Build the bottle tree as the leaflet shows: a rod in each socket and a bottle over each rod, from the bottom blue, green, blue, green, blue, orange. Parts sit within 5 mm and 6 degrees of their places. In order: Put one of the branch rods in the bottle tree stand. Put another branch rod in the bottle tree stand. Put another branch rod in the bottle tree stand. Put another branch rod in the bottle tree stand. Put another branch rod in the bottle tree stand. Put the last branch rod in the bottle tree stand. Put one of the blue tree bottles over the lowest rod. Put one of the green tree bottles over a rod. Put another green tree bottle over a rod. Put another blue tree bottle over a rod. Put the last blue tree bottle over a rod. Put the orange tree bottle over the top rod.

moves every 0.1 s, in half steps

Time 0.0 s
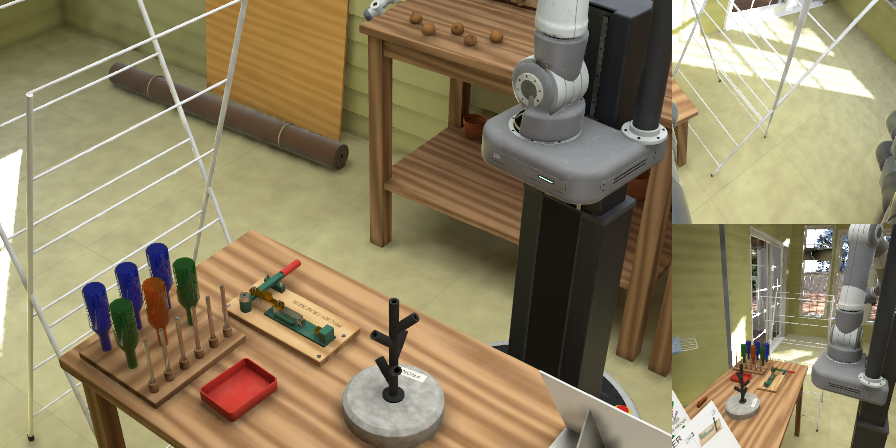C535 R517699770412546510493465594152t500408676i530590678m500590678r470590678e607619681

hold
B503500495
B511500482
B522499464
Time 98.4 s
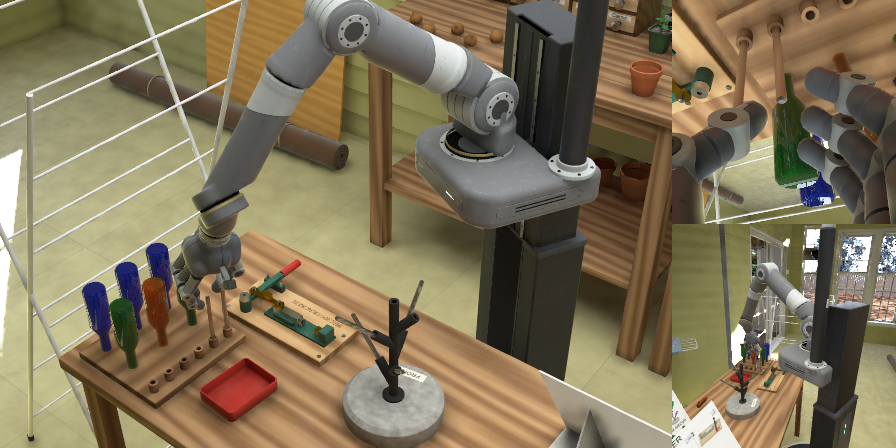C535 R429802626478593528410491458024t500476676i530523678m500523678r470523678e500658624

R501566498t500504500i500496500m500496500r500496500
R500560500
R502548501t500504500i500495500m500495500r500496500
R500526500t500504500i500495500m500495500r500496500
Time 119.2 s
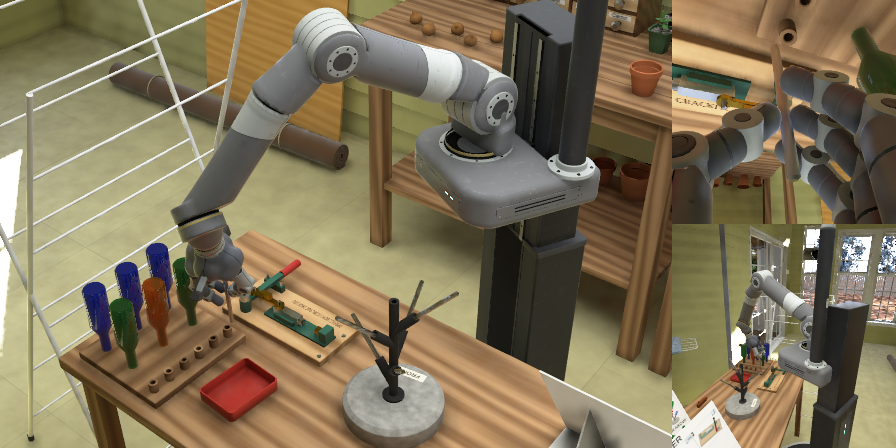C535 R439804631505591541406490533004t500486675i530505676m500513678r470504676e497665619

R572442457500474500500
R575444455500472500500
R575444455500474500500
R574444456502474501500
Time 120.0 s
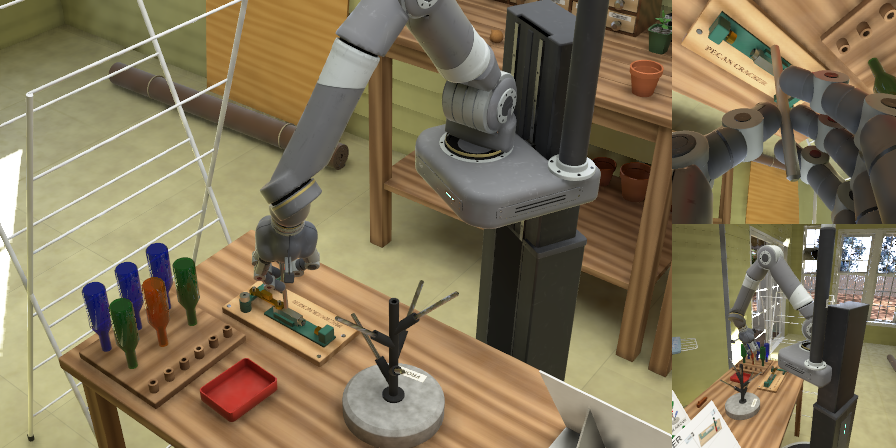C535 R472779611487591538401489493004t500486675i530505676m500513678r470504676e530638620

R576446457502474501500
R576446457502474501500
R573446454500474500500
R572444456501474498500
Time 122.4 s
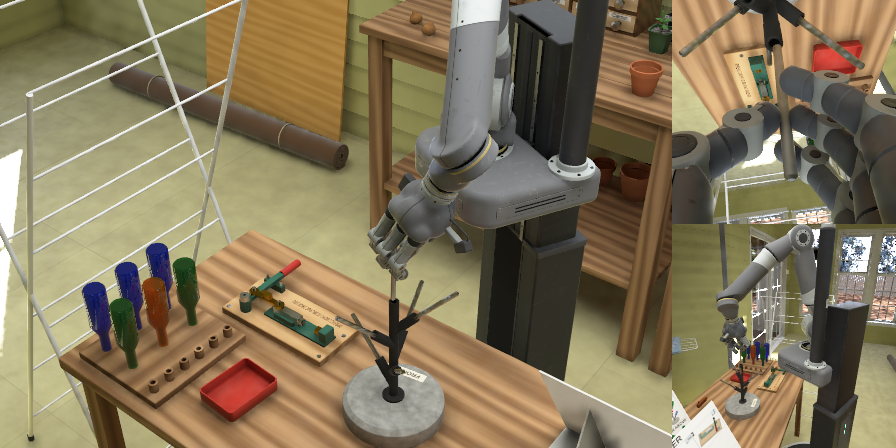C535 R522749580465591523425487435004t500486675i530505676m500513678r470504676e561623638

R500510500t500506498i500499500m500490496r500499500
R500510500
R499510502
R500510500
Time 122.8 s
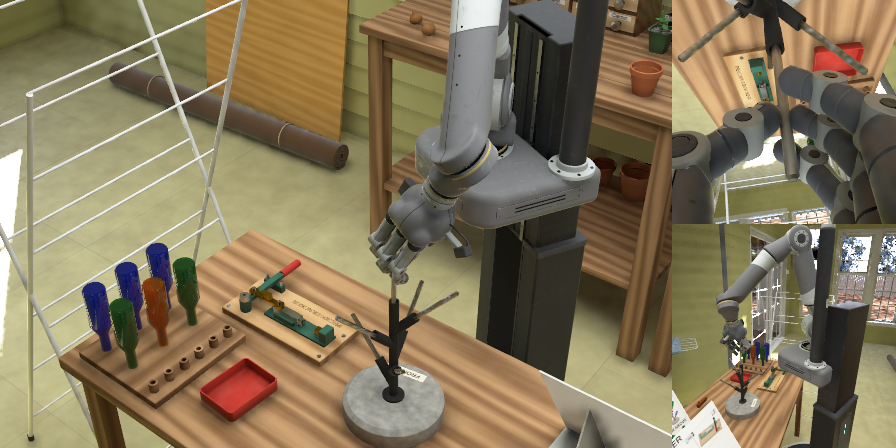C535 R522752580465591523425487435004t500486675i530505676m500513678r470503676e561623637

R500510500
R500510500
R500510500
R500512500
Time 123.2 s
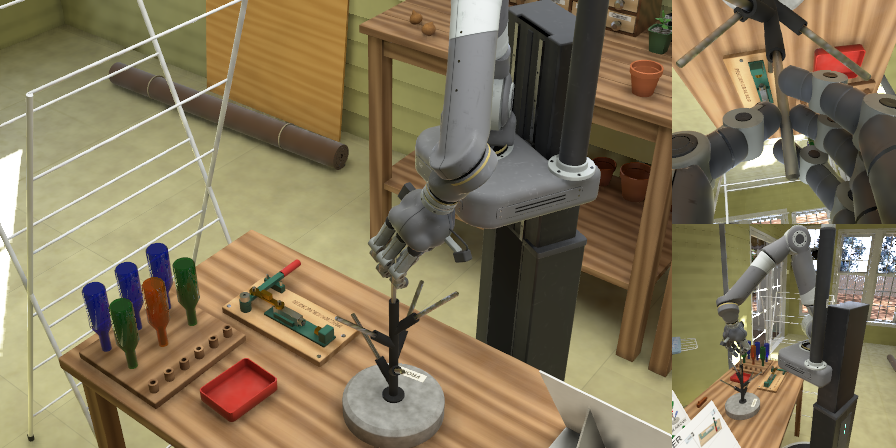C535 R522754580465591523425487435004t500486675i530505676m500513678r470503676e560624635

R500512500
R500510500
R499510502
R499510502
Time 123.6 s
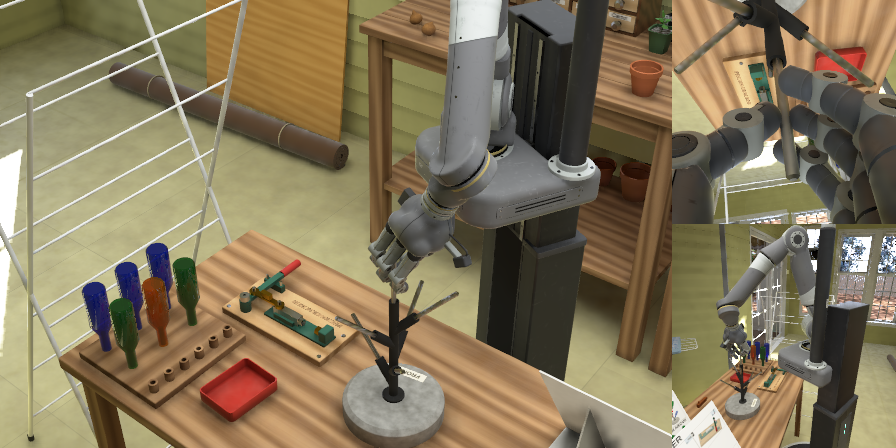C535 R522757580465591523425487435004t500486675i530505676m500513678r470503676e560624633

R500510500
R500510500
R500512500
R500510500i500499500m500489496r500499500
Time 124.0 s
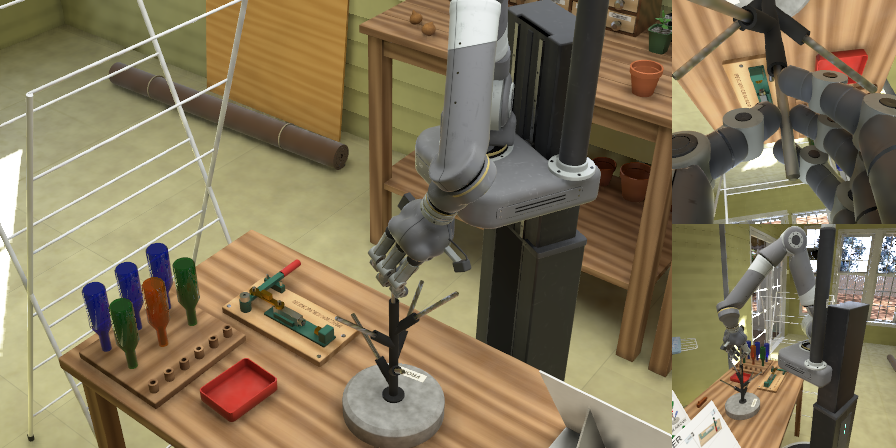C535 R522759580465591523425487435004t500486675i530505676m500513678r470503676e559625631

R500506500
R499498502
hold
hold
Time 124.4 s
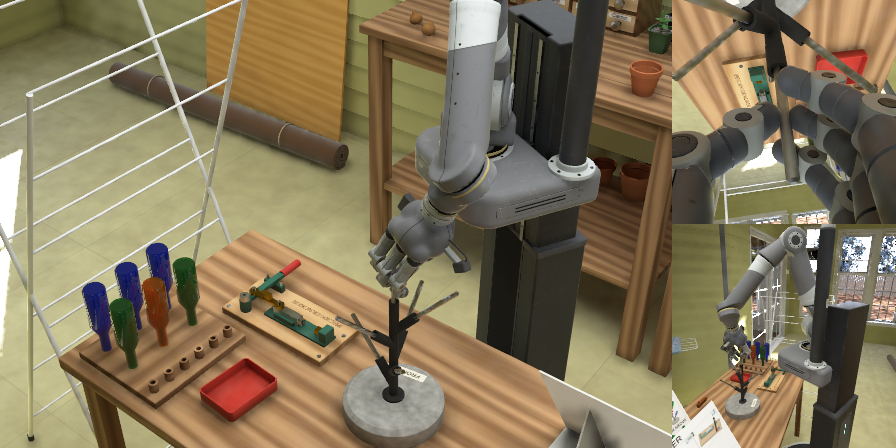C535 R522759580465591523425487435004t500486675i530504676m500513678r470502676e559625632

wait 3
R500498500t500503499m500494498
Rt500501500m500499500
R500498500t500498500i500502500m500501500r500502500
Rt500497500i500503500m500503500r500503500
Rt500496499i500505500m500504499r500505500
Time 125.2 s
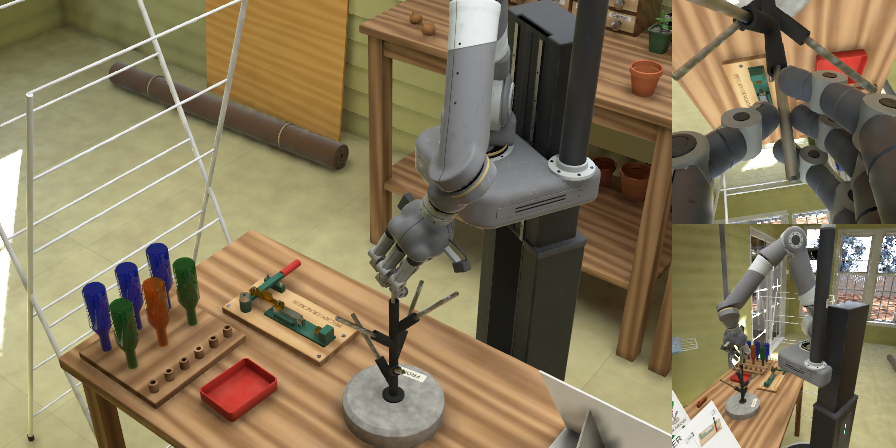C535 R522759580465591523425487435008t500484676i530505676m500515679r470503676e559625632

Rt500492500i500512501m500507499r500513501
Rt500487500i500519501m500512499r500519501
Rt500490500i500517501m500509500r500519501
Ri500511501r500513501
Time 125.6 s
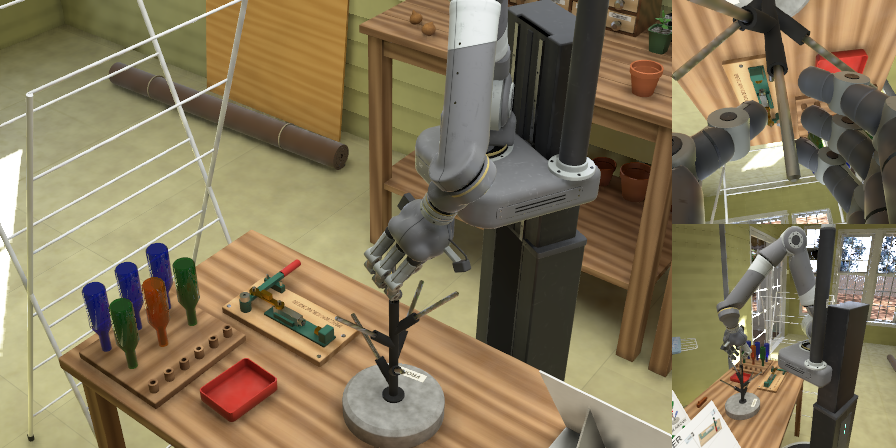C535 R522759580465591523425487435028t500474676i530521677m500525678r470520677e559625632

R500482500i500505501
R500458500t500499500
R494438504t500491500i500510500m500509500r500510500
R479430508t500485500i500516500m500515500r500516500
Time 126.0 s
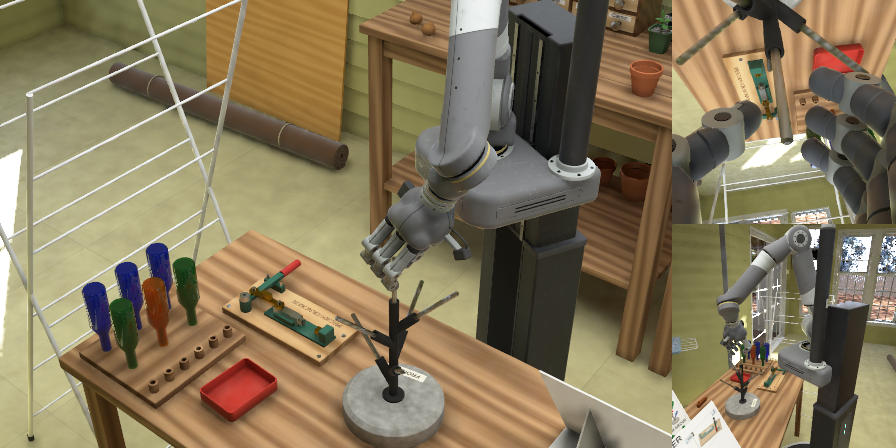C535 R522751580464591522425486435034t500470676i530527678m500528678r470528678e561623638

R452456514m500514500
R420498523503502499500
R400526528
R397532529503502499500
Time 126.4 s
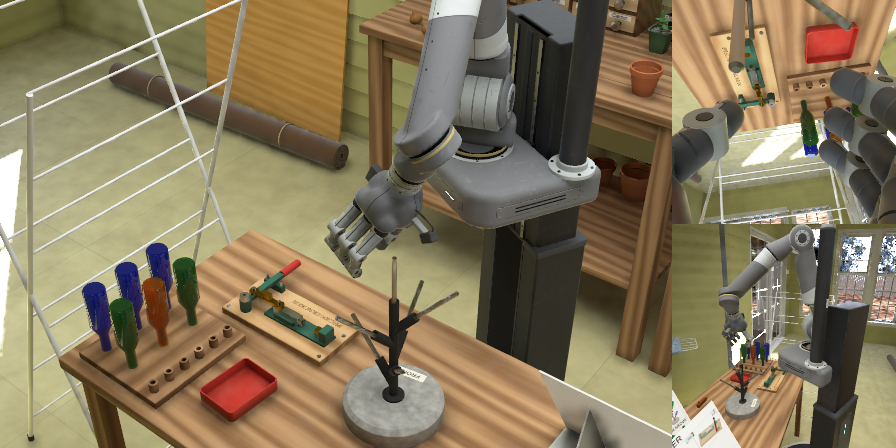C535 R506748585466591523424488436061t500457676i530541678m500541678r470541678e558623640

R401530530503502499500
R398530531
R397530530500502500500
R399530529500502500500
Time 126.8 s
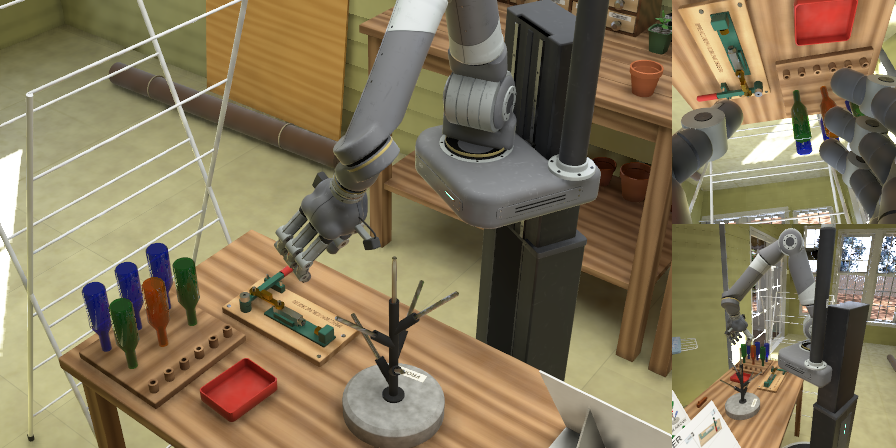C535 R484755592467591526423490437062t500457676i530541678m500541678r470542678e549626634

R399530529502502501500
R399530529
R398532531500500500500
R398530531500500500500
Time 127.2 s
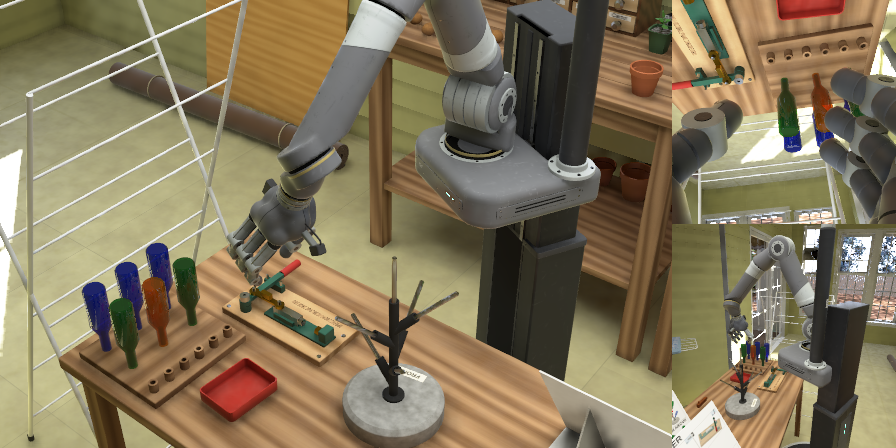C535 R462761598469591527422492438062t500457676i530541678m500541678r470542678e537631628

R397530530500502500500
R399530529502502501500
R399532529502502501500
R399530529
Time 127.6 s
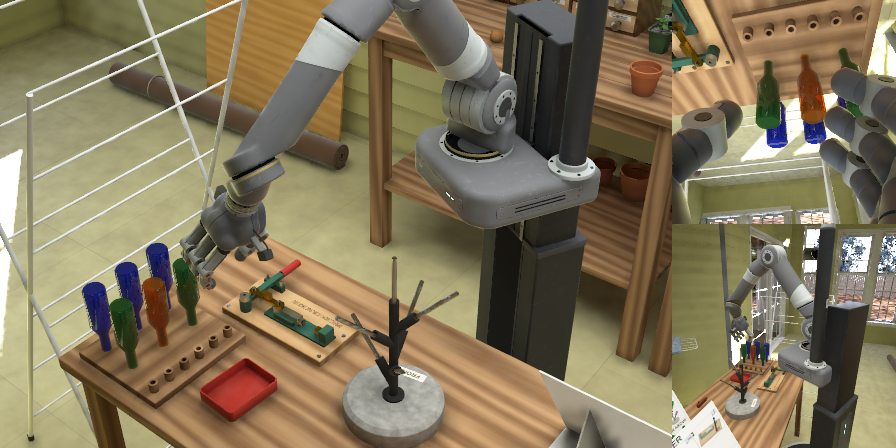C535 R440768605470591529421494439062t500457676i530541678m500541678r470542678e523639624

R397530529500500500500
R397530529500500500500
R399530529500502500500
R400530528502502501500
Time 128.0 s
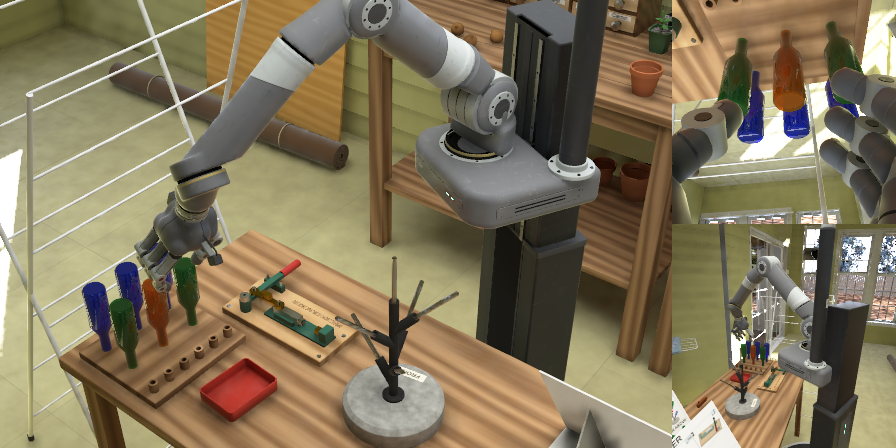C535 R417775612472591530420495440062t500457676i530541678m500541678r470542678e508651624

R399530529502500501500
R399532529500500500500
R399532529500500500500
R397530529502502501500
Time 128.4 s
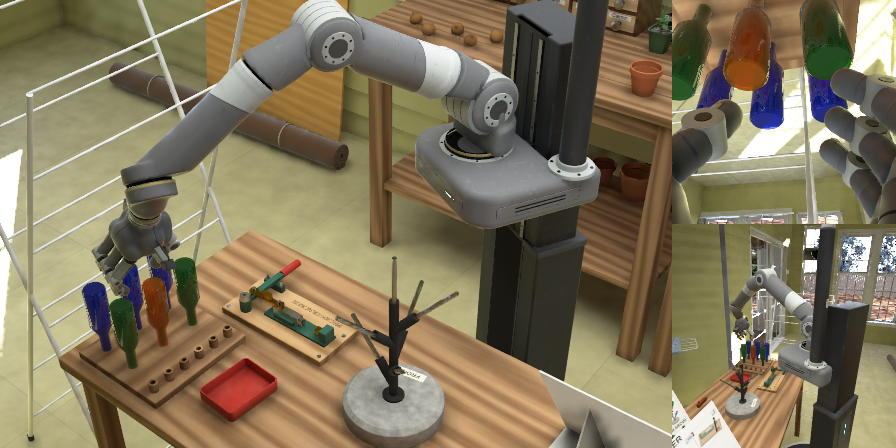C535 R395781619473591532419497441062t500457676i530541678m500541678r470542678e493667626

R408528525
R425524521
R437518518499500502500
R441516515500500500500
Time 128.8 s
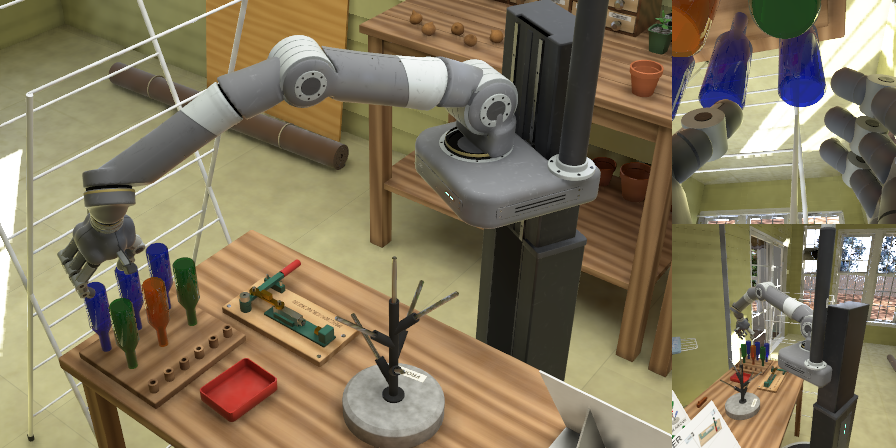C535 R377786625474591533419498442062t500457676i530541678m500541678r470542678e482685629

R457514509
R480508504
hold
hold
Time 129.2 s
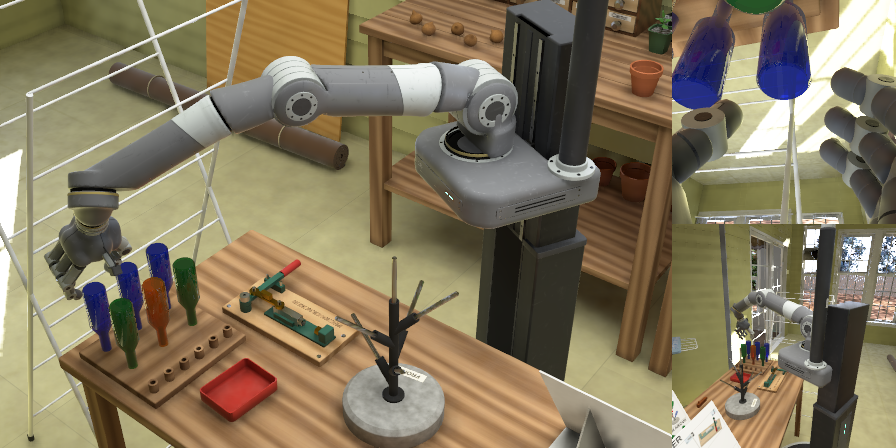C535 R372788626474591533419498442062t500457676i530541678m500541678r470542678e479693630

R498504499
R499520502
R501538503502502501500
R501550503
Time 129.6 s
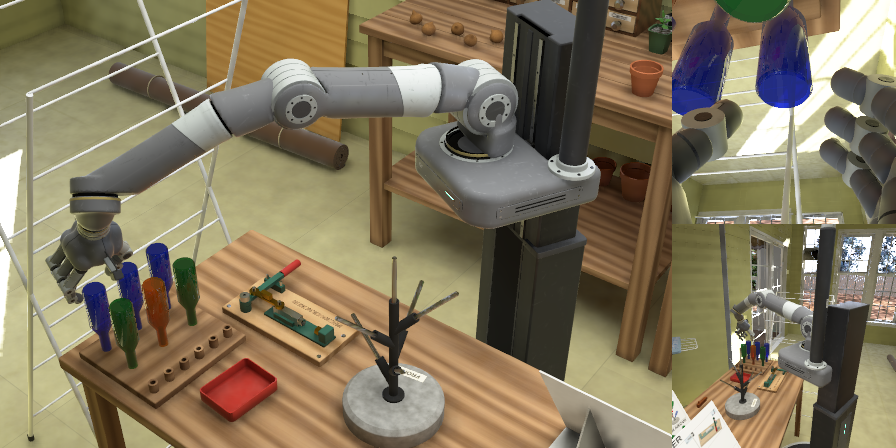C535 R372792626474591534418498442062t500457676i530541678m500541678r470542678e478696630

R498552499t500504500i500496500m500496500r500496500
R499546502t500512500i500488500m500488500r500488500
R499536502m500488500
R500520500t500512500i500488500m500488500r500488500
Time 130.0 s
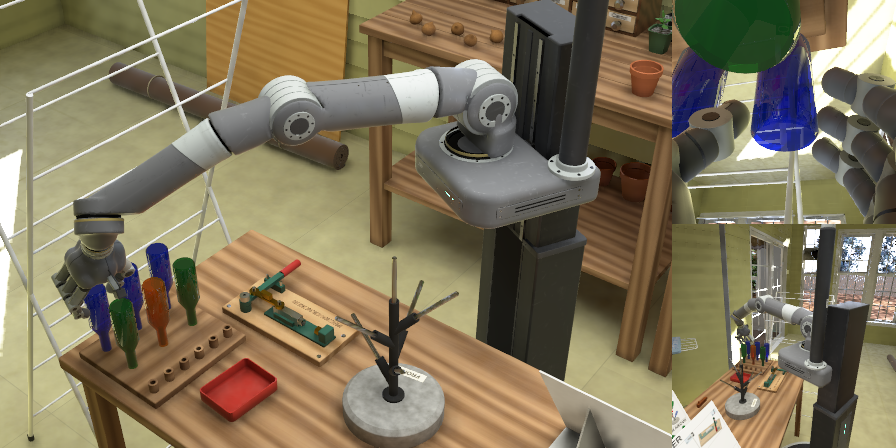C535 R372803626474590534418498443045t500464676i530533678m500533678r470533678e477703629

Rt500502500i500500499m500499500r500501500
Rt500512497i500497499m500493498r500497499
Rt500523491i500492497m500486495r500492497
Rt500528488i500488496m500482494r500487496
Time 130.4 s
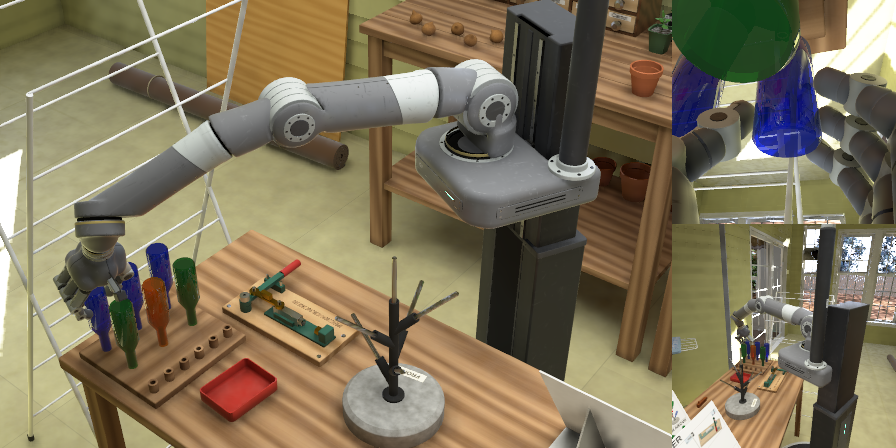C535 R372803626474590534418498442041t500470675i530527677m500534679r470528677e477703629

R500502500t500524490i500490497m500480494
Rt500525491i500487497m500472493r500491498
Rt500523492i500486497m500471492
Ri500485496m500470491
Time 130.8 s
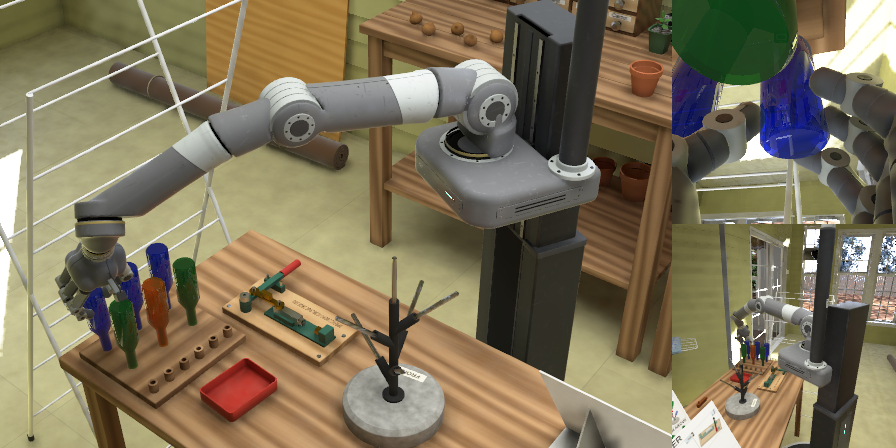C535 R372803626474590534418498442040t500473674i530526677m500536679r470518674e477703629

Rm500470492
R501502503500500500500
Ri500487496m500472492r500498499
hold
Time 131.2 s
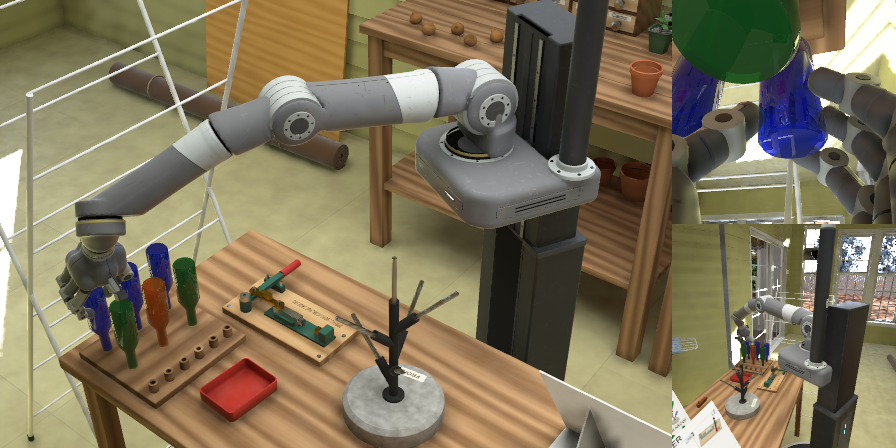C535 R372803626474591533418497442040t500473674i530525677m500536679r470517674e477703630

R500498500
R500476500
R500450500
R500424500
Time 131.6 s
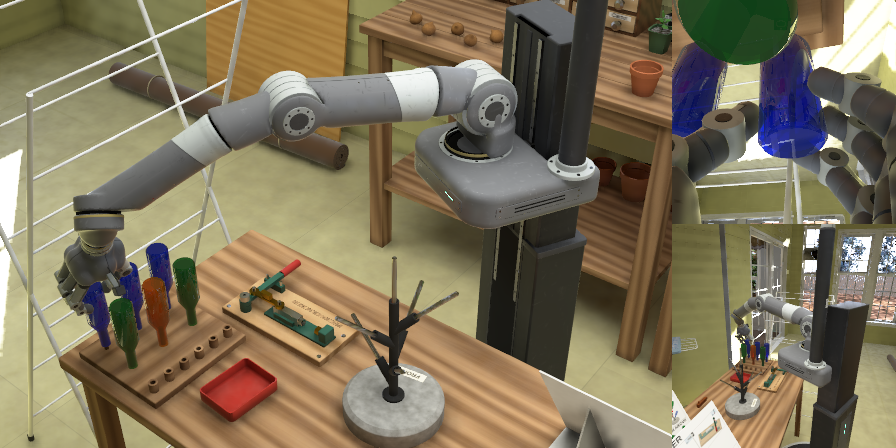C535 R371798626474591533418498442040t500473674i530525677m500536679r470517674e478699630

R502412501499500497500
R503402499496502494500
R506396501491502490500
R508394501488504488500
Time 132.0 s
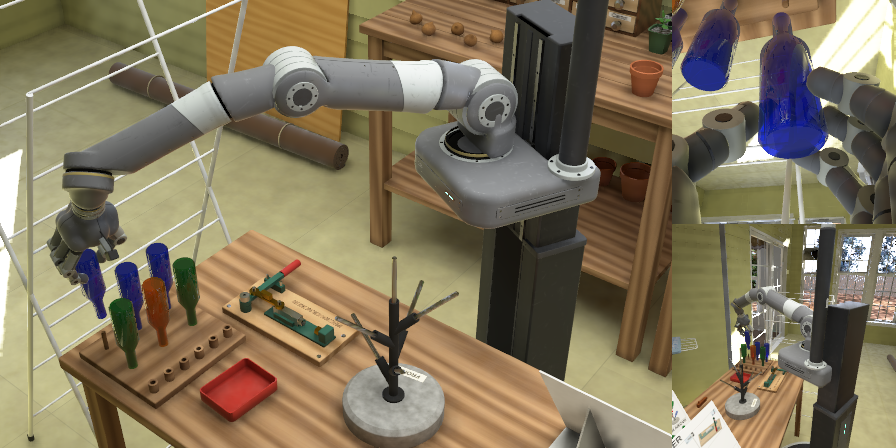C535 R372778626477593530418499443040t500473674i530524677m500536679r470517674e480688632

R513394501486504487500
R524400500483504484500
R541408501482504481500i500487496m500471491
R566434503482506481500
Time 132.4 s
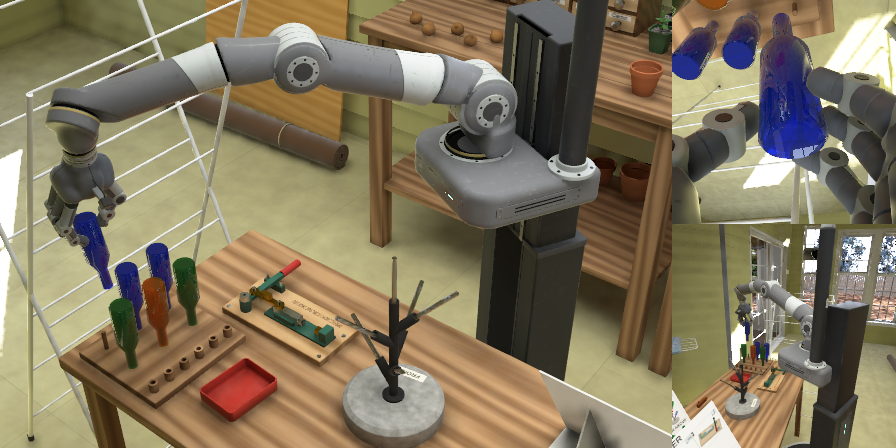C535 R378756626488597519417501445040t500473674i530524677m500536679r470517674e481679638

R586460503484506482500
R598486502483504484500
R602506502485504485500
R604516503485504485500
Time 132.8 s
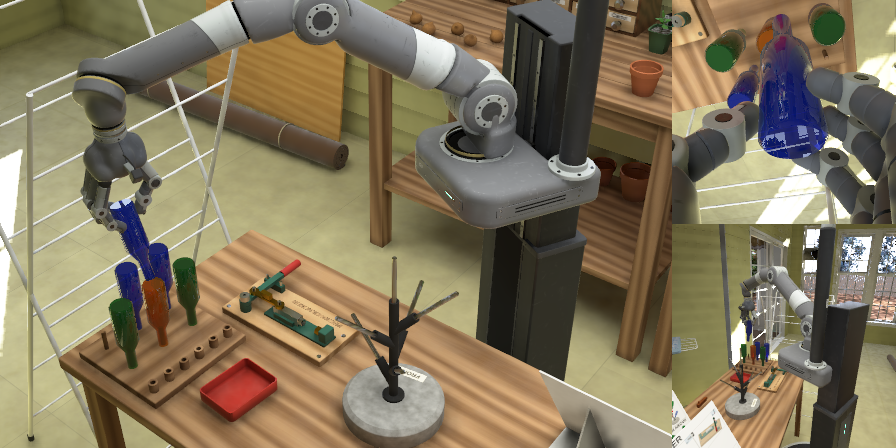C535 R398752626500600507415504447040t500473674i530524677m500536679r470517674e491659645

R604518503487504485500
R604518503487504485500
R604518503485504485500
R601518504485504485500
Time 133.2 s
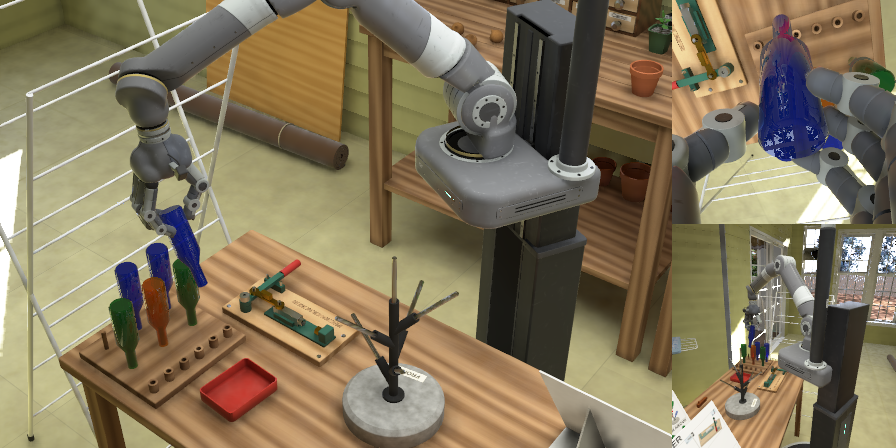C535 R422757626509599497414507449040t500473674i530524677m500536679r470516674e502646651

R603520504487504485500
R604520503487502485500
R602518502487502485500
R601518504485504485500
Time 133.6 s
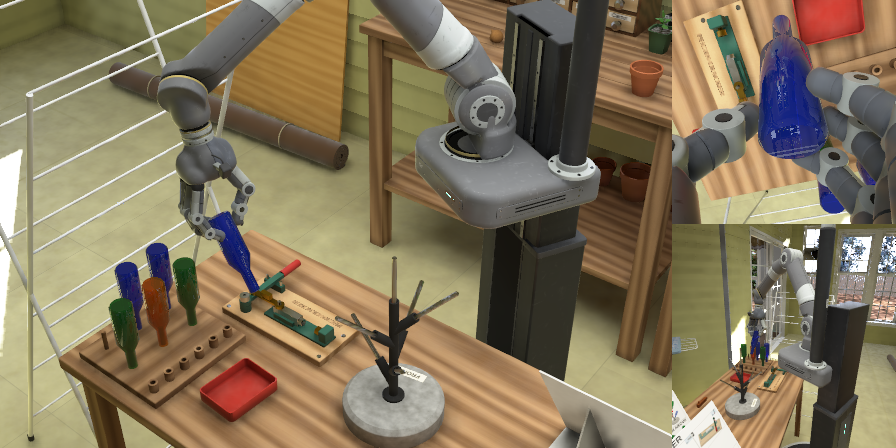C535 R444761627519597487414510450040t500473674i530524677m500536679r470516674e510638656

R601520504485504485500
R601520504487504485500
R602518502487502485500
R599518503487502485500
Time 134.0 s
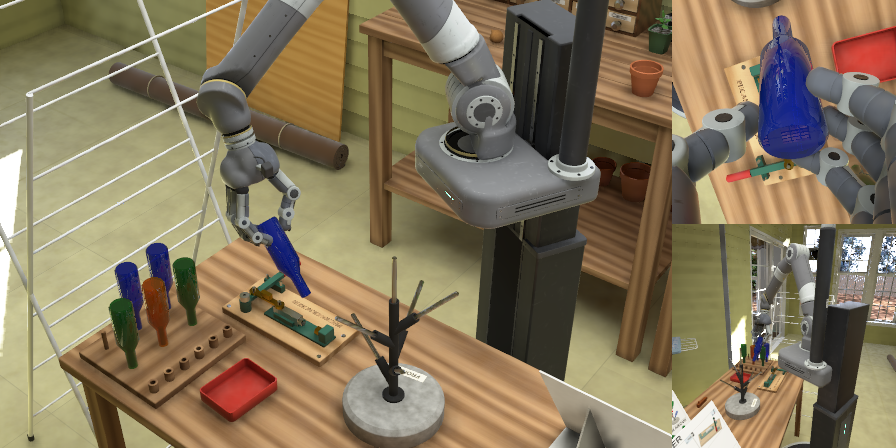C535 R467765627528593476414513451040t500473674i530524677m500536679r470516674e517633661

R594520500487504485500
R569526492491502490500
R540528483
R520518485499500497500
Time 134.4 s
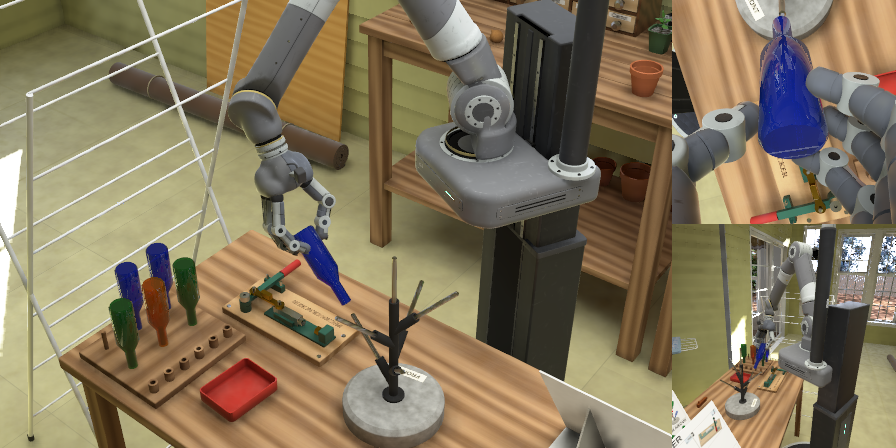C535 R483771625533589470414516451040t500473674i530524677m500536679r470516674e519632662

hold
hold
hold
R498500499
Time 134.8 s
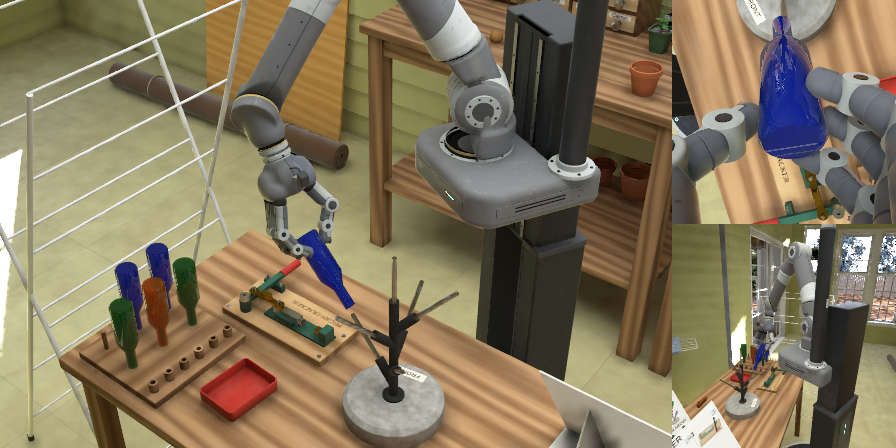C535 R484771624534589470414516452040t500473674i530524677m500536679r470516674e519632662

R499504497
R500508496t500523492i500487495m500470490
R501510494
R501508494
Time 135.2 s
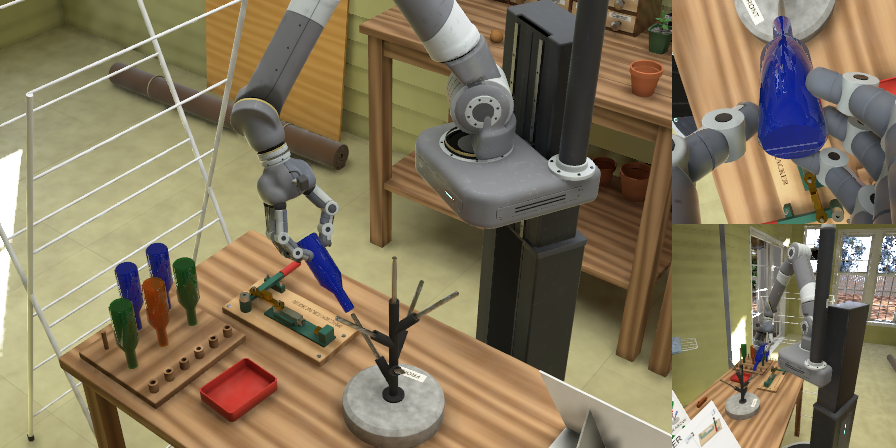C535 R484773624534589470414516452040t500472674i530524677m500535679r470516674e517633662

R502506495
R504506495
R507506494
R509504495499502502500
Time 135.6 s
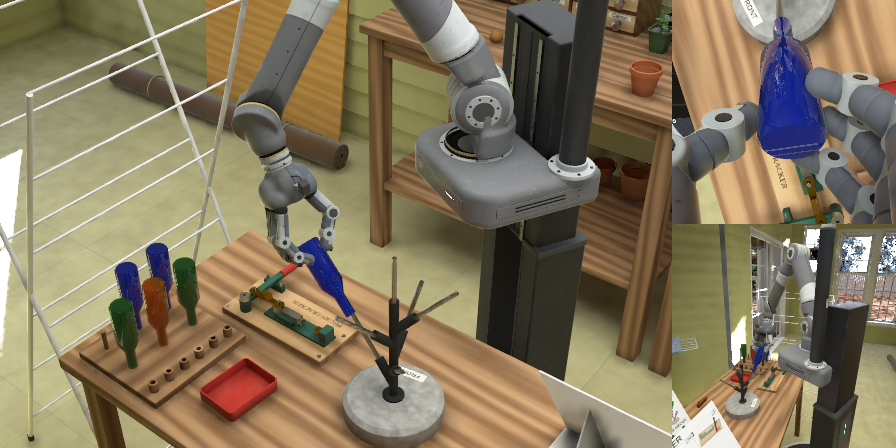C535 R484775622534589470414516452040t500472675i530523676m500535679r470516674e517633661

R500500500500500500500
hold
hold
hold
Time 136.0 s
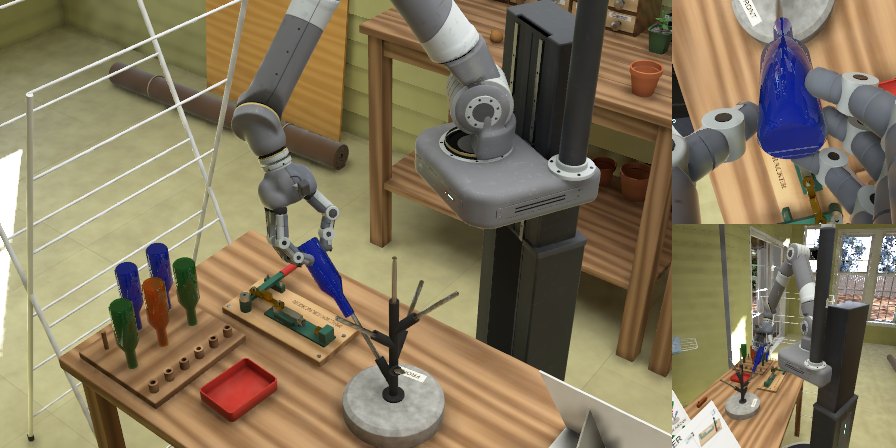C535 R484775622534589470414516452040t500472675i530523676m500535679r470516674e517633661

hold
hold
R496494505
R492490507
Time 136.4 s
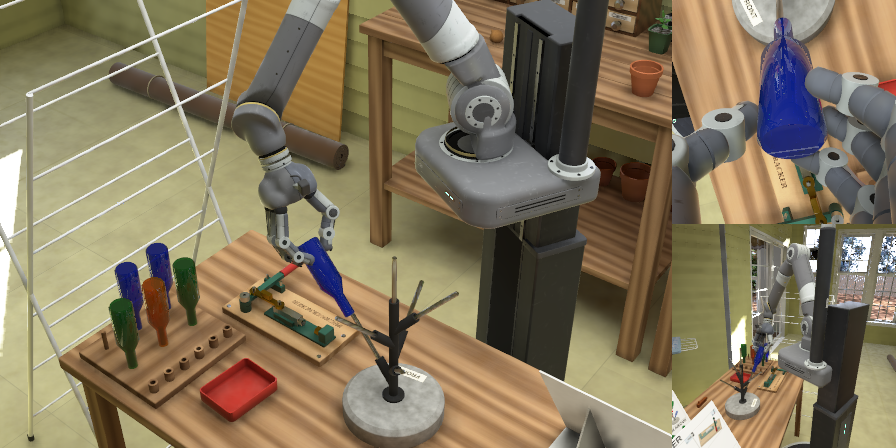C535 R484774623534589470414516452040t500472675i530523676m500535679r470516674e517633661

R493490506
R497496503
hold
hold
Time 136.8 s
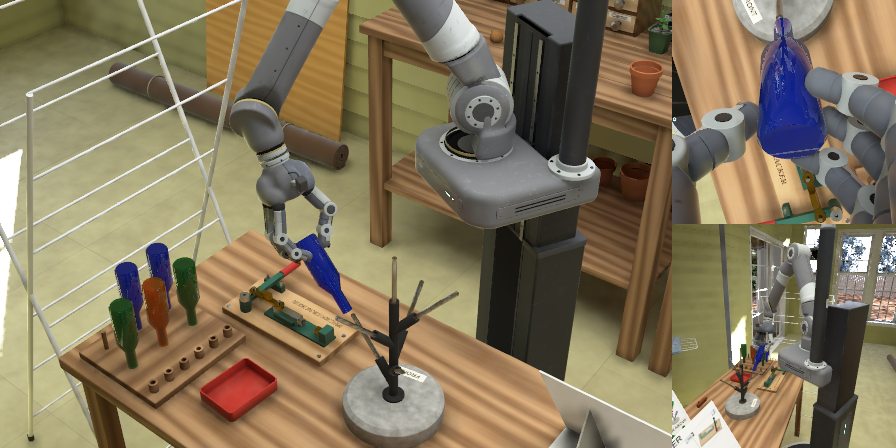C535 R483773624534589470414516452040t500472675i530523676m500535679r470516674e517633662

R494488489498500499500
R488478477496502498500
R485476474496502500500
R487478479496502500500
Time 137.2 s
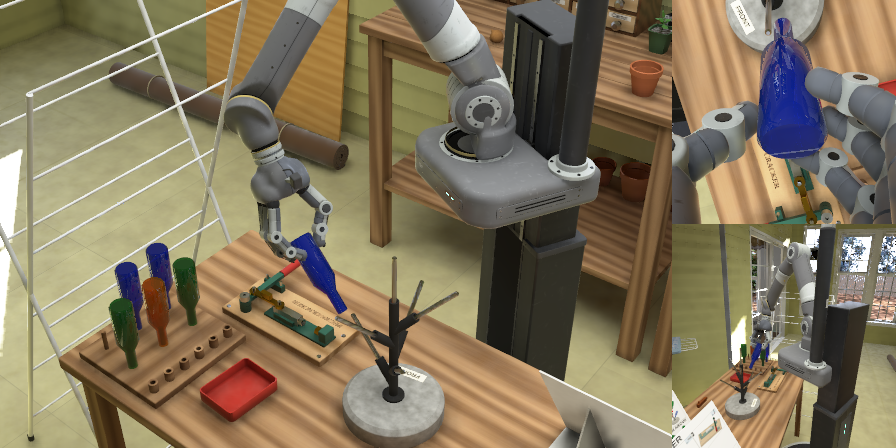C535 R480769619533588467414515452040t500472675i530523676m500535679r470516674e518633661

R492486488
hold
hold
hold
hold
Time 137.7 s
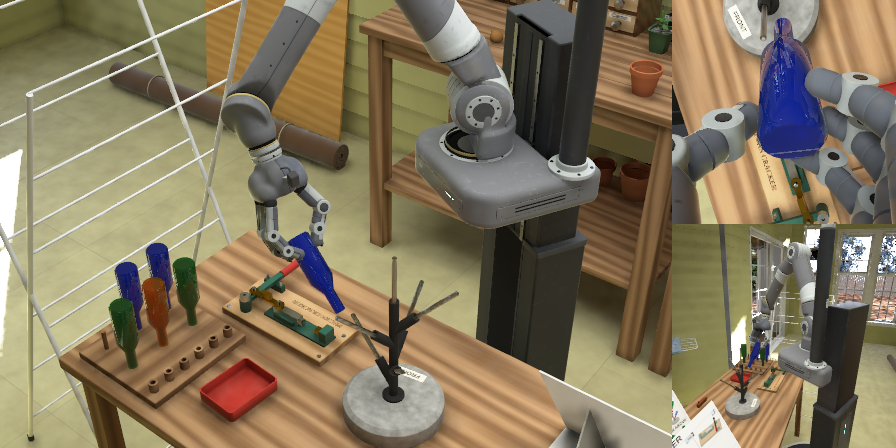C535 R480768618533588467413515452040t500472675i530523676m500535679r470516674e518633661

hold
R510508513
R519518526
R520520529
R519516526
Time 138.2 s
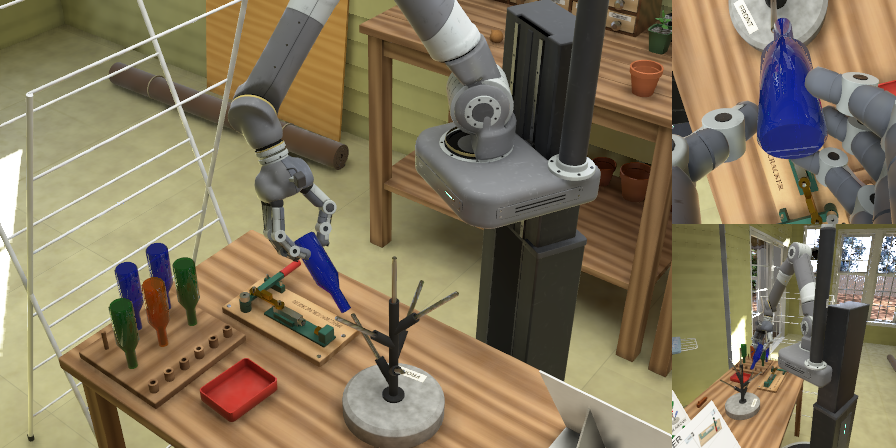C535 R483771622534588467413515452040t500472675i530523676m500535679r470516674e518633663

R511510516
hold
hold
hold
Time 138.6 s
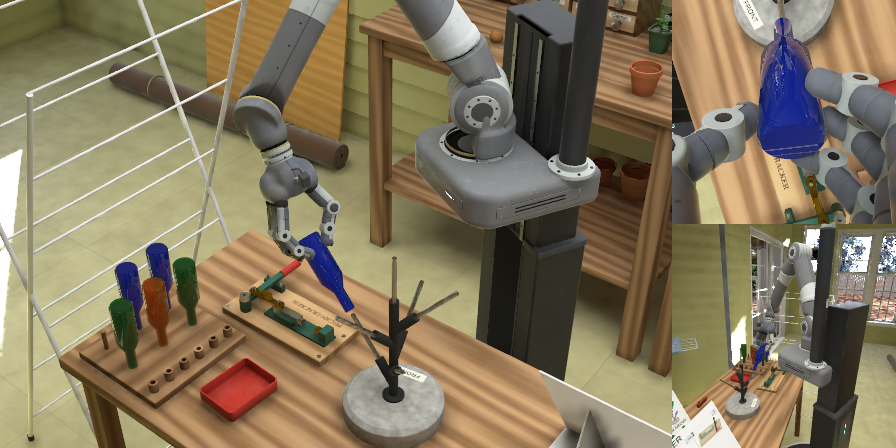C535 R484773624533588467413515452040t500472675i530523676m500535679r470516674e518633663

R501500498
R502502496
R504506495
R504506495
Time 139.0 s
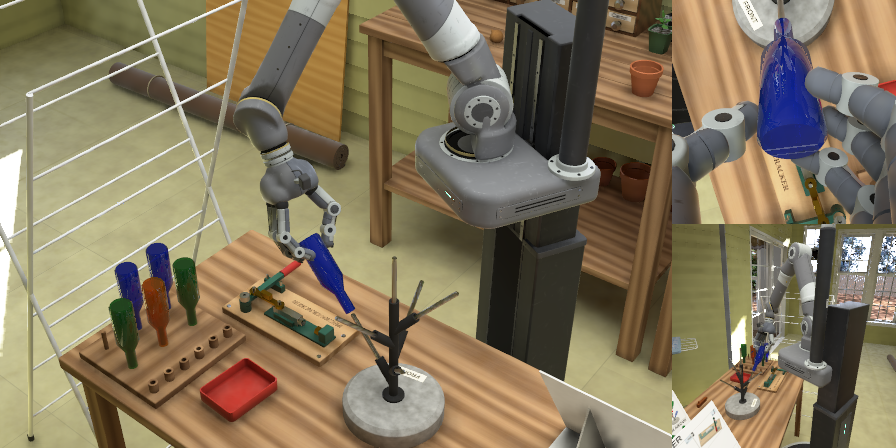C535 R485773624534588467413515452040t500472675i530523676m500535679r470516674e518633663

R505506494
R507506494
R507506494
R505506494
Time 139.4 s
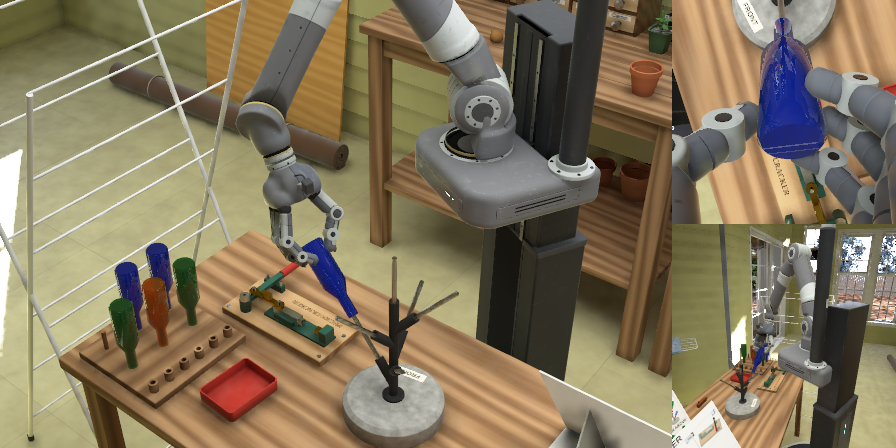C535 R486775622534588467413515452040t500472675i530523676m500535679r470516674e517633663

R504506495
Rt500523493m500470490r500500501
hold
hold
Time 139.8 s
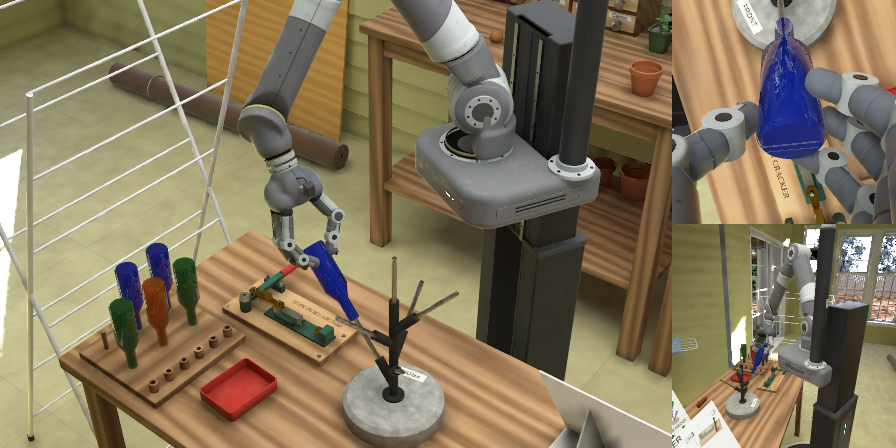C535 R486776622533588467413515452040t500472675i530523676m500535678r470516674e516634662

hold
R509510491i500488496r500498499
R518524480
R521530477
